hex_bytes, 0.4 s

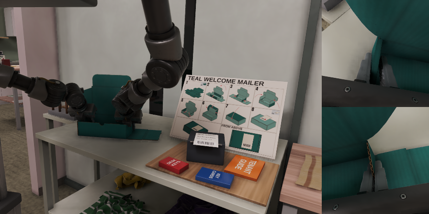R -123 328 1034, 8 73 68, 99 0 -12, 2. L -328 316 1061, 9 73 68, 99 -1 -12, 16. Base. Camera 350, 1 22 98, 100 -3 0

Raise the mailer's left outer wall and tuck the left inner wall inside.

800800800800800800FF37E480481A8047F280BDCB800800800
